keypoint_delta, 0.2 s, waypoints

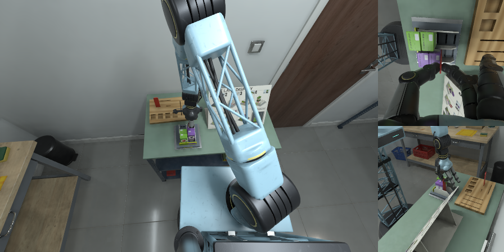R 12 908 537, 0 100 -2, -8 2 100, 0, tips 0 -12 175, 30 103 173, 0 8 177, -30 95 177. Base. Camera 1069, 0 87 49, 100 0 0

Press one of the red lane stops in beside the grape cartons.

R502500488500500498500500498t500526486i500505496m500460474r500500500 B500500500
